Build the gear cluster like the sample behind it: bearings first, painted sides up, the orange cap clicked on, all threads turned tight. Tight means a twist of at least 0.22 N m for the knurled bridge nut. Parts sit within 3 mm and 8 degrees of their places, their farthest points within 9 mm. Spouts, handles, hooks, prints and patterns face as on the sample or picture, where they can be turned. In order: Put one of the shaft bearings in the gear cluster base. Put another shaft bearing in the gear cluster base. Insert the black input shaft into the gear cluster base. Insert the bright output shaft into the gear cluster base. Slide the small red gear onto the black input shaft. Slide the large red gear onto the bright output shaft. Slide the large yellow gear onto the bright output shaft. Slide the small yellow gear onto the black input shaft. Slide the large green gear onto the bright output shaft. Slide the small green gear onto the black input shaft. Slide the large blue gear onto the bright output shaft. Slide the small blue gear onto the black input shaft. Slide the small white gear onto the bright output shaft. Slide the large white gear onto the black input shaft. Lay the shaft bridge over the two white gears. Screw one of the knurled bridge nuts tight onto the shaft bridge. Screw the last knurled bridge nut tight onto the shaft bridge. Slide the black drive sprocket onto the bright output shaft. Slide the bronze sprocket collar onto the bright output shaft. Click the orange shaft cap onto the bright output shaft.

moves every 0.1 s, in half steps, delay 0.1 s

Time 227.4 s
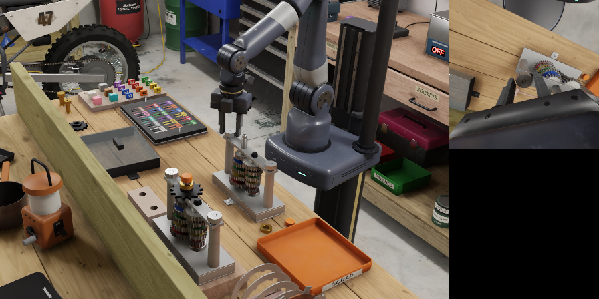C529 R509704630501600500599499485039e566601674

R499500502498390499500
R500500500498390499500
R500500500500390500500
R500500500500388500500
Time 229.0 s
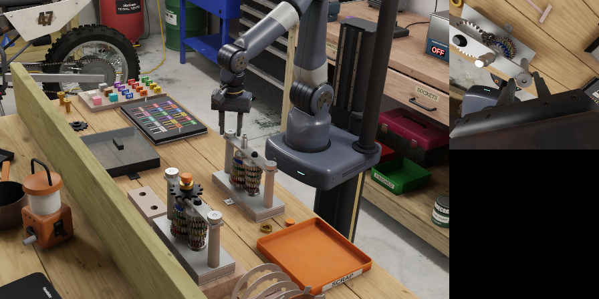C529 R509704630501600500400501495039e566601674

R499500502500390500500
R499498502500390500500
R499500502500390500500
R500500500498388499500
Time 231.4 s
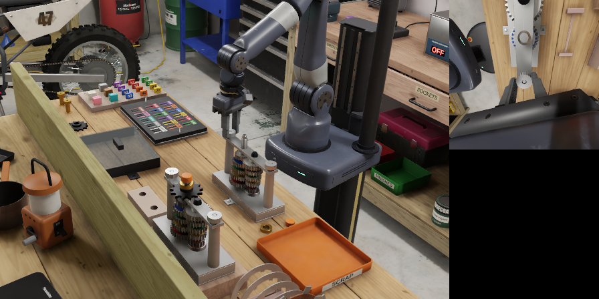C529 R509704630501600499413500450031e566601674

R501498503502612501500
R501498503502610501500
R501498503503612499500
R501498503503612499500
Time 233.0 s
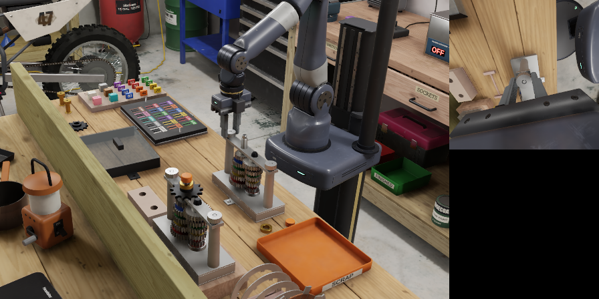C529 R509704630500600499591500542031e566601674

R502498501501612498500
R502498501501610498500
R502498501501612498500
R502498501501586498500
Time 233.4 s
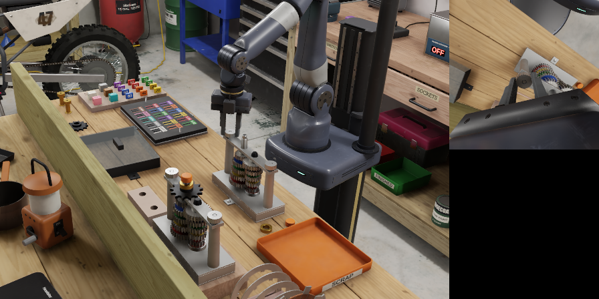C529 R509704630500600499592500461031e566601674

R502498501501542498500
hold
hold
R502498501501500498510
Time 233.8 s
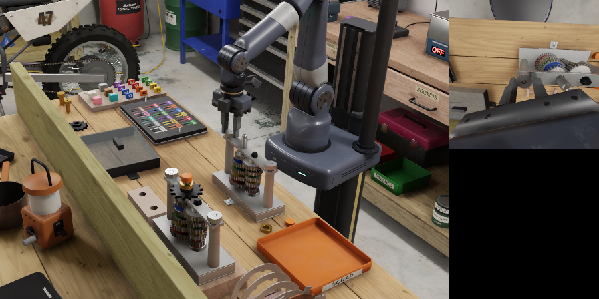C529 R509704630500600500577500436031e566601674

R502498501501500498508
R499498502
hold
R499500502500492500500
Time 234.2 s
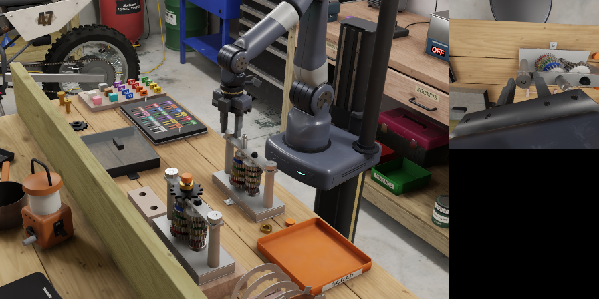C529 R509704630501600500577499436039e566601674

R500500500500456500500
R500500500498416499500
R500498500498396499500
R499498502500394500500
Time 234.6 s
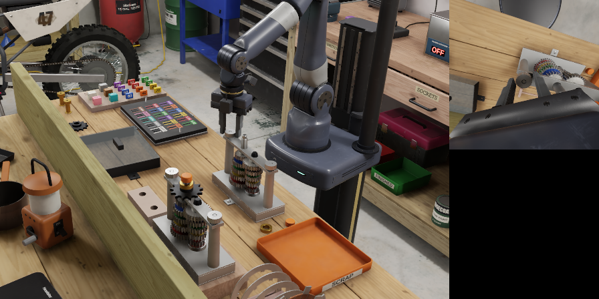C529 R509704630501600500596499473039e566601674

R499500502500394500500
R501500503498392499500
R502500501498392499500
R500500500500392500500
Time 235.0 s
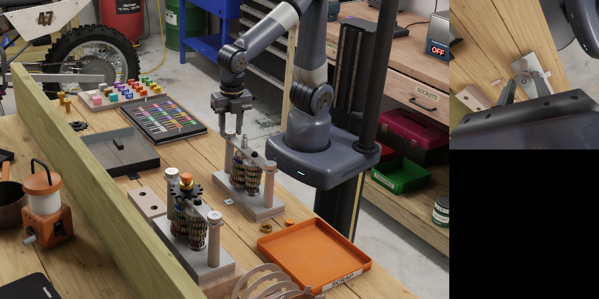C529 R509704630501600499586499550039e566601674

R500500500500392500500
R499498502500394500500
R499498502498394499500
R499500502498392499500
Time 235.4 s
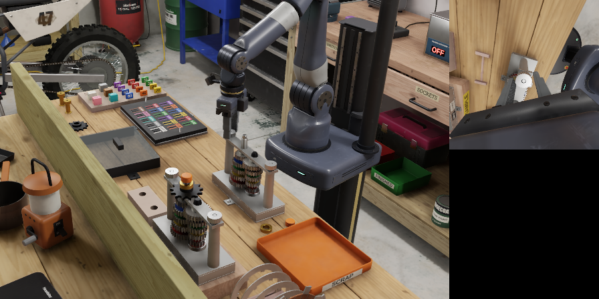C529 R509704630501600500524500597039e566601674

R500500500500392500500
R500500500500394500500
R500500500500394500500
R499500502500394500500
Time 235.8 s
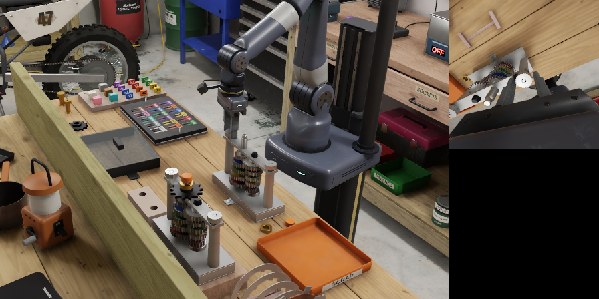C529 R509704630501600500446501584039e566601674

R499498502500394500500
R499498502500394500500
R500500500500392500500
R502500501498398499500
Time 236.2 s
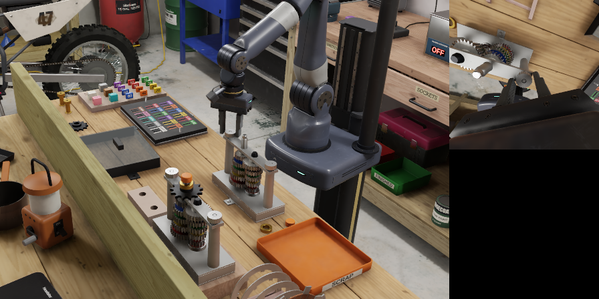C529 R509704630500600500402500521039e566601674

R502500501500438500500
R499500502500478500500
hold
R499498502500500500461
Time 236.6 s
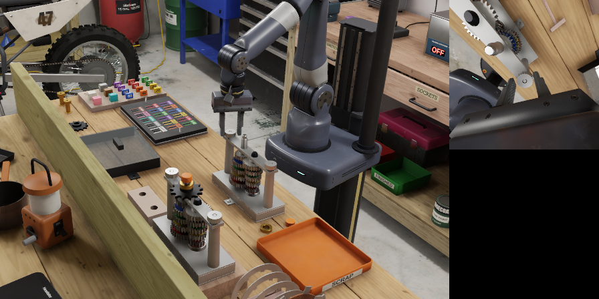C529 R509704630501600500401501483039e566601674

hold
hold
R502500501
R502500501500508500500
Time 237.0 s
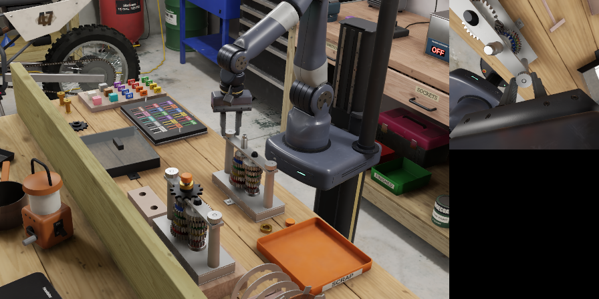C529 R509704630500600500401500483031e566601674

R502500501500544500500
R502500501500582500500
R502500501500600500500
R502500501500606500500
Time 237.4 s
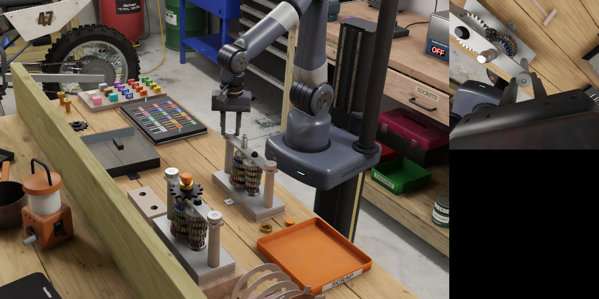C529 R509704630501600500405501533031e566601674

R502500501500606500500
R500500500500606500500
R500500500500604500500
R499500502500606500500
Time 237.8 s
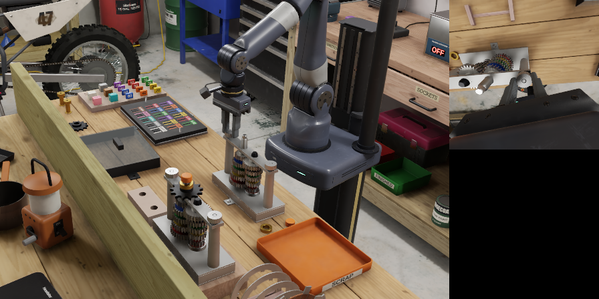C529 R509704630501600499448501585031e566601674

R499500502500606500500
R499500502501604498500
R499500502503606499500
R499498502502604501500
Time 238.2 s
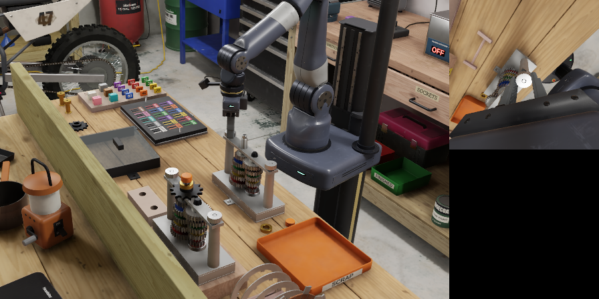C529 R509704630501600499524501597031e566601674

R501498503502604501500
R501498503503596499500
R501498503503562499500
R501498503503522499500
